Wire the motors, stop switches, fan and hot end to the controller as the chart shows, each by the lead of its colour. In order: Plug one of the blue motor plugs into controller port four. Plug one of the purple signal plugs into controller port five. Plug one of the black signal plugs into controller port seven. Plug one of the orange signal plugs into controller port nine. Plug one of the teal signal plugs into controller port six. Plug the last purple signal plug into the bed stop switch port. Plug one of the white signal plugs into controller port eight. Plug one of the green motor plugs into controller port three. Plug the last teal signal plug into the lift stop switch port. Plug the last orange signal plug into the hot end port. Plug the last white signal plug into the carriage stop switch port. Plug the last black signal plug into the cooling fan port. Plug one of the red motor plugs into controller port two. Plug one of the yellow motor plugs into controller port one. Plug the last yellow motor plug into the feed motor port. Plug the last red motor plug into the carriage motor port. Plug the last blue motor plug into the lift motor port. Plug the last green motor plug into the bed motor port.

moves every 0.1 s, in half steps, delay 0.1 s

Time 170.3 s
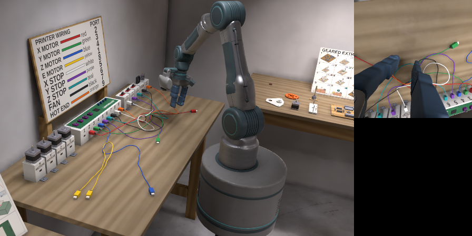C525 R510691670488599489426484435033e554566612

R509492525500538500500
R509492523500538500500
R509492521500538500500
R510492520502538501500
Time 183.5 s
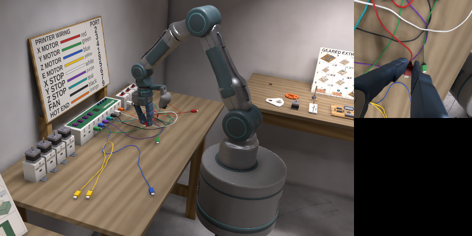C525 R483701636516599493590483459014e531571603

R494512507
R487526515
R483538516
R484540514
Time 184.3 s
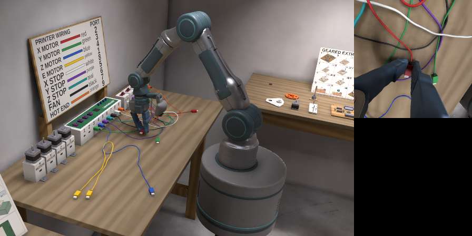C525 R479713640516599493590483459014e523578609

R501512497500500500509
R501502497
hold
R502494499
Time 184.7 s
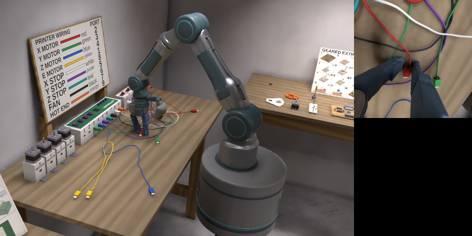C525 R479716640516598493590483459023e521580610

R504484498
R504468498
R503454497
R503444497
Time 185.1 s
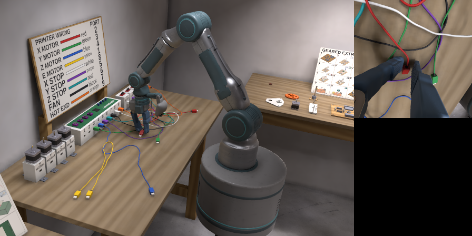C525 R480711640516599493590483459023e523578609

R502428499
R500416509
R495426537500504500500
R487446568500506500500
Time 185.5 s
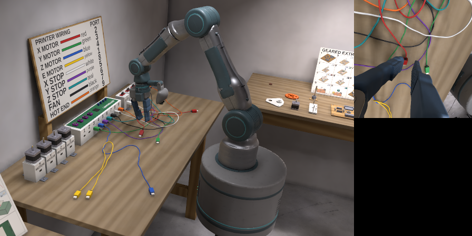C525 R479696642515599493590483459023e530572605

R481472591500508500500
R477488600500510500497
R478496603502510499500
R479496602502508499500
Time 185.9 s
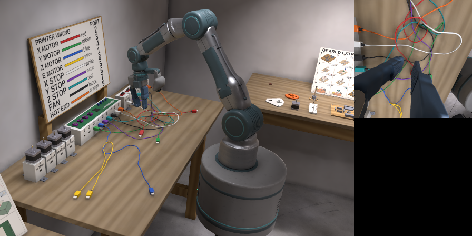C525 R474690661515599491587483453023e529576613

R481496597503508501500
R481496592503508501500
R483496577503506501500
R486496561503506501500
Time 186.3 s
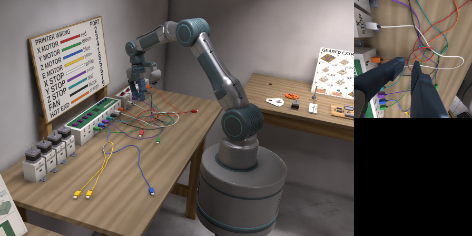C525 R470690683515598490584483448020e523587625

R492496533
hold
hold
hold
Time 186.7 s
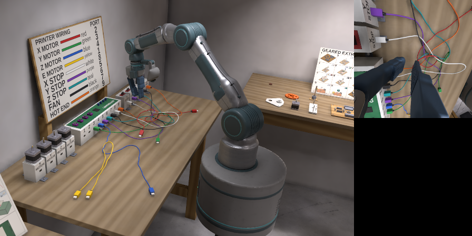C525 R468690689514599491582483446020e521593630

hold
R502498499
R512502490500502500500
R529506474500504500500
R546510460500508500500
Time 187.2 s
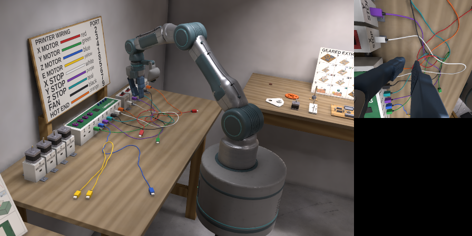C525 R469691688514599491582483446020e522592630

R559516451500512500500
R567522446500512500500
R570524441500512500500
R562532447498512501500
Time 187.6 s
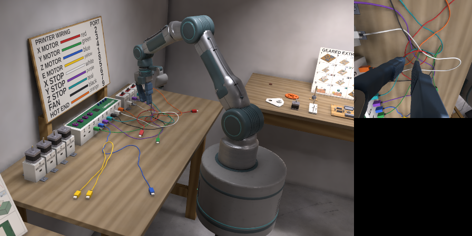C525 R481695679513599490578483440020e529583624

R545546461498508501500
R527556477499504498500
R512552487
R506542492
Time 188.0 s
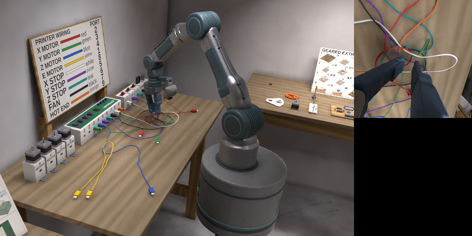C525 R491704670512599489574483435020e532580623

R505534493
R503520497
R497506503
R495498504
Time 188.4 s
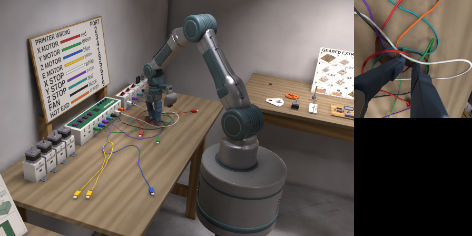C525 R492712670513598489574483435020e530583625

hold
R500498497
R500498497501500502480
hold
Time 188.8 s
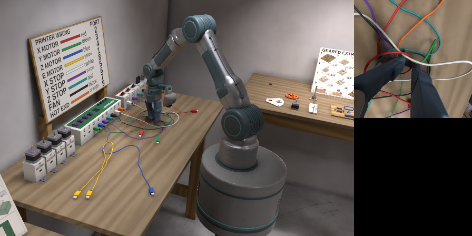C525 R491713670513598489574483435020e529583626

hold
hold
hold
hold
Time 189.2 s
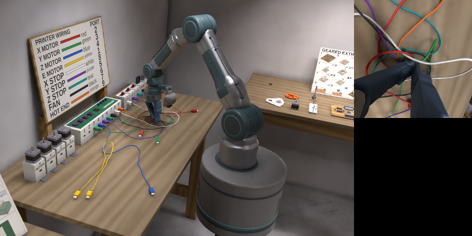C525 R491713670512599489574483435000e530583626

hold
hold
R502496496
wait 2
R500498497
hold
R500494497
R496476495
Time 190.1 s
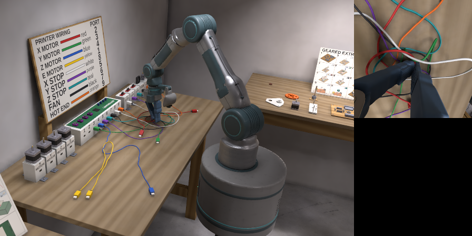C525 R491713670512599489574483435000e530583625

R493454492
R491434489
R488420489
R487410488
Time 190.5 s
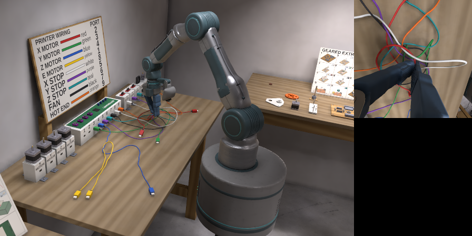C525 R489702669512599489574484435000e532579622

R487408488
R487418488
R489434491
R495462494
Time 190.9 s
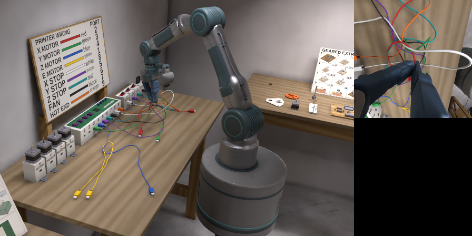C525 R486684667512599489574484435000e536574615

hold
hold
hold
hold
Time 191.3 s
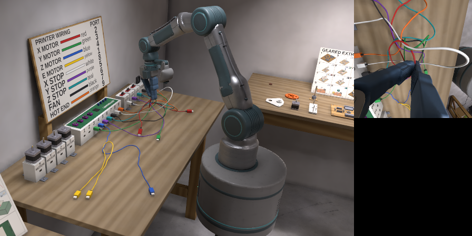C525 R485681667512599489574483435000e537573614

hold
R503476492
R507454483
R509434476
R512424474
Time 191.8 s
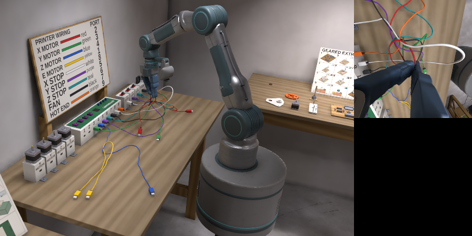C525 R486677665512599489574484435000e538571611

R510414472
R512412471
R509422474
R507436478
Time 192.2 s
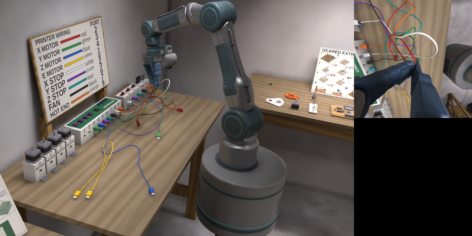C525 R488660660512599489574484435000e545565604

R505464488
R503486495
hold
hold
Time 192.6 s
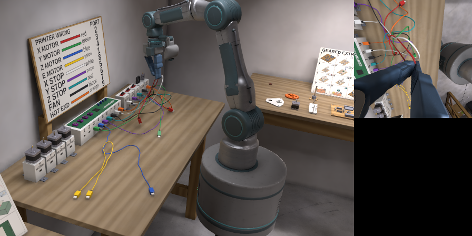C525 R489651657512599489574484435000e548564601

hold
hold
hold
hold
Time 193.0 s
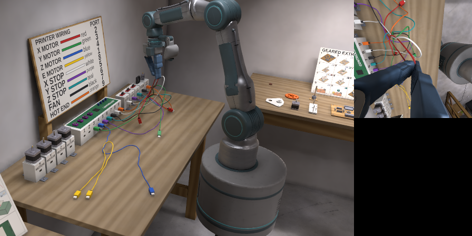C525 R489651657512599489574483435000e548564601

hold
hold
hold
R502494496
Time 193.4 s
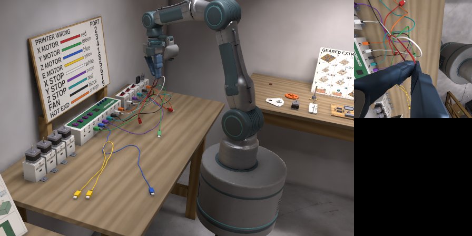C525 R489651657512599489574483435000e548564601

R502480490
R503462482
R502446475
R502436469
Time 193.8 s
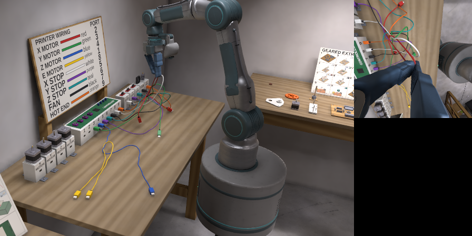C525 R489648656512599489574483435000e549563599

R502428466
R502426466
R503434470
R502446475
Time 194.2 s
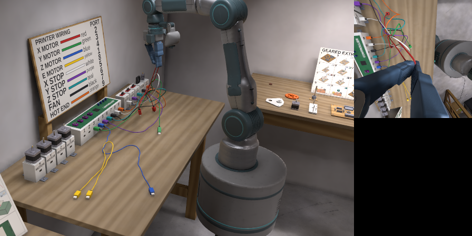C525 R489633650512599489574484435000e552561594

R501468483
hold
hold
hold
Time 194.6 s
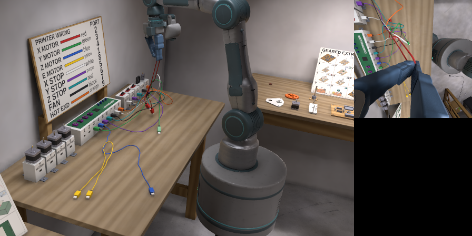C525 R489626646512599489574484435000e554560592

hold
hold
hold
hold
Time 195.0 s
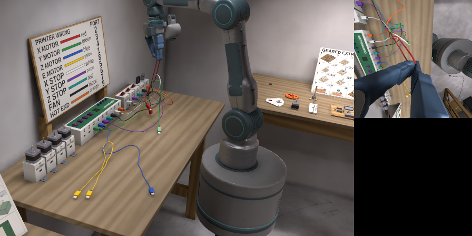C525 R489626647512599489574483435000e554560592

hold
hold
hold
hold
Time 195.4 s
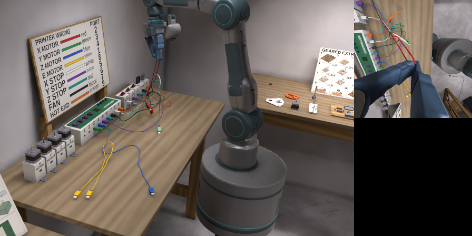C525 R489626647512599489574483435000e554560592

hold
hold
hold
hold
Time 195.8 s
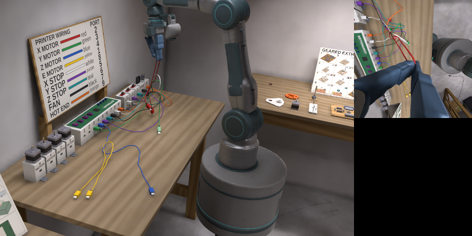C525 R489626647512599489574483435000e554560592

hold
hold
hold
hold
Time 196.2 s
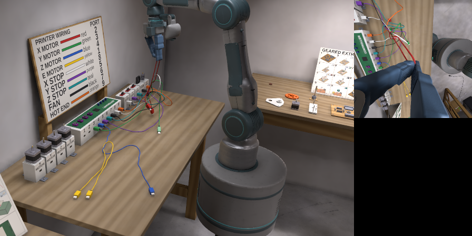C525 R489626647512599489574483435000e554560592

hold
hold
R502482487
R503464479
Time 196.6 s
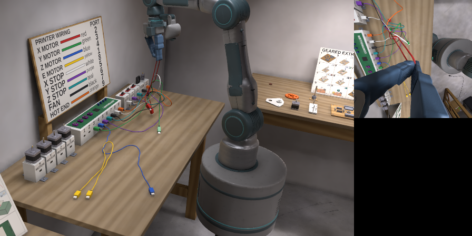C525 R489626647512599489574483435000e554560592

R503448468
R502442463
R503436460
R504434459
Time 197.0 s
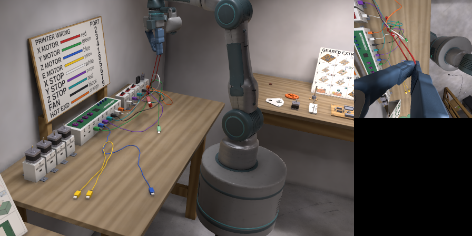C525 R489617641512599489574484435000e556559589

R505444463
R503468479
hold
R502498499
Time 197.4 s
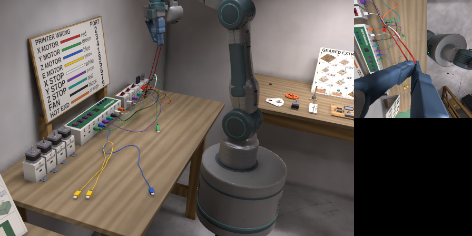C525 R489606635512599489574484435000e558558587

hold
hold
hold
hold
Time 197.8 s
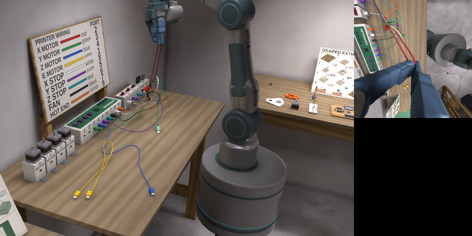C525 R489606635512599489574483435000e557559587

hold
hold
hold
hold
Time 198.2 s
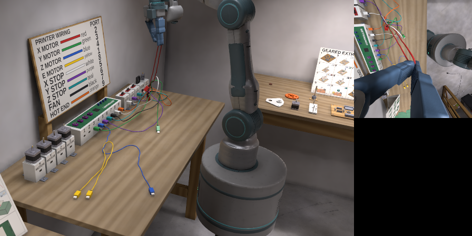C525 R489606635512599489574483435000e557559587

hold
hold
hold
hold
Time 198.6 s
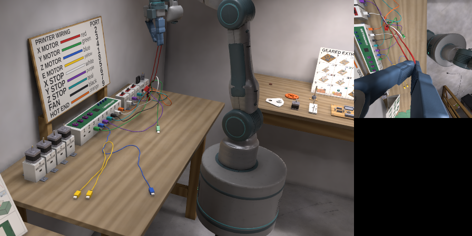C525 R489606635512599489574483435000e557559587

R502490496e497494503
R502474496e497478503
R503458497e495464504
R503448497e495460504
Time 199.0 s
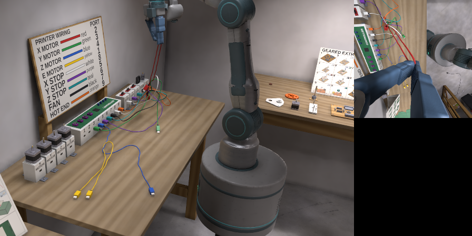C525 R489604635513599489574483435000e557557587

R503448497e495460504
R502452496e495460504
R500456497e495460504
R502462499e497460503
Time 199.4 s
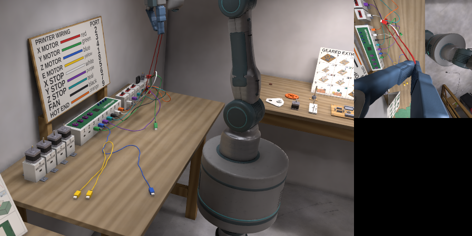C525 R489594635513599489574483435000e557548587

R503476497e498466501
hold
hold
hold
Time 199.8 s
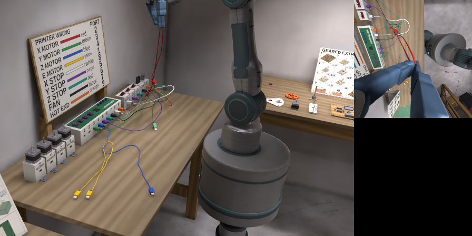C525 R490589635513599489574483435000e557541587

hold
hold
hold
hold
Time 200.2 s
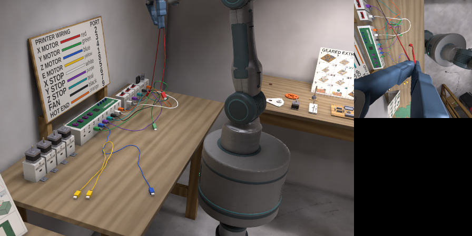C525 R489589635513599489574483435000e557541587

hold
hold
hold
hold
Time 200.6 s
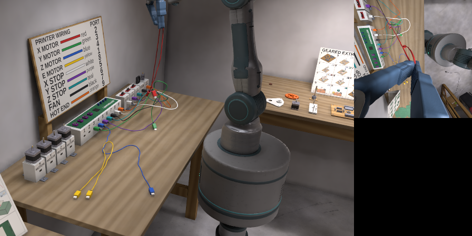C525 R489589635513599489574483435000e557541587

hold
hold
hold
hold
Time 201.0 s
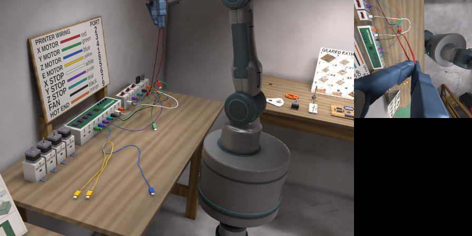C525 R489589635513599489574483435000e557541587

hold
hold
hold
hold
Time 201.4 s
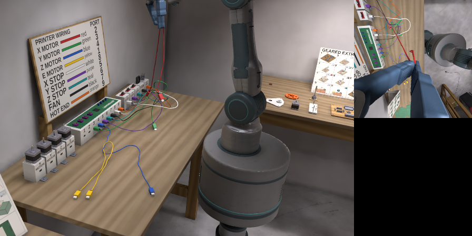C525 R489589635513599489574483435000e557541587

hold
hold
hold
hold
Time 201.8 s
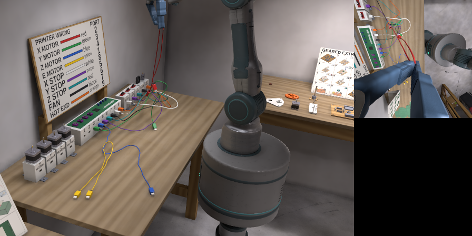C525 R489589635513599489574483435000e557541587

hold
hold
hold
hold
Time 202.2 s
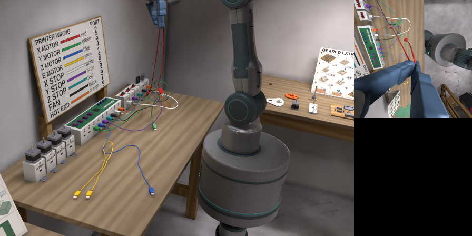C525 R489589635513599489574483435000e557541587

hold
hold
hold
hold
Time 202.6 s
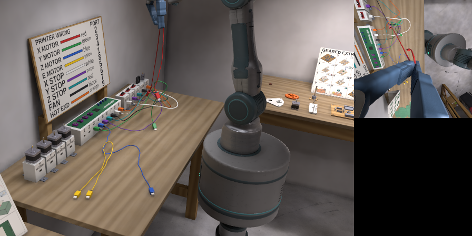C525 R489589635513599489574483435000e557541587

hold
hold
hold
hold
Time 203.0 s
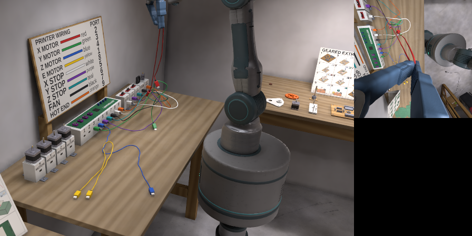C525 R489589635513599489574483435000e557541587

hold
hold
hold
hold
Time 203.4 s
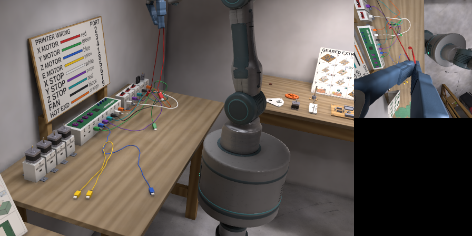C525 R489589635513599489574483435000e557541587

hold
hold
hold
hold
